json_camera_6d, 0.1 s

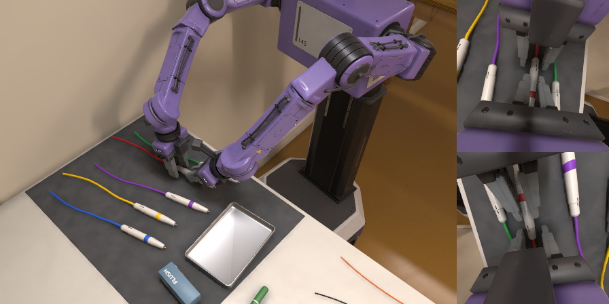R -142 44 1223, 13 72 68, -55 62 -56, 36. L -96 61 1202, -59 19 79, 55 -62 56, 17. Camera 962, -1 -67 -74
{"right": {"position": [-0.142, 0.044, 1.223], "rotation": [0.825, 0.304, -0.477, -0.551, 0.623, -0.555], "gripper": 0.036}, "left": {"position": [-0.096, 0.061, 1.202], "rotation": [-0.595, -0.759, -0.265, 0.547, -0.624, 0.558], "gripper": 0.017}}

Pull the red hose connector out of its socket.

{"right": {"position": [-0.142, 0.044, 1.224], "rotation": [0.825, 0.304, -0.477, -0.551, 0.622, -0.556], "gripper": 0.000}, "left": {"position": [-0.096, 0.061, 1.201], "rotation": [-0.594, -0.759, -0.265, 0.546, -0.623, 0.560], "gripper": 0.000}}
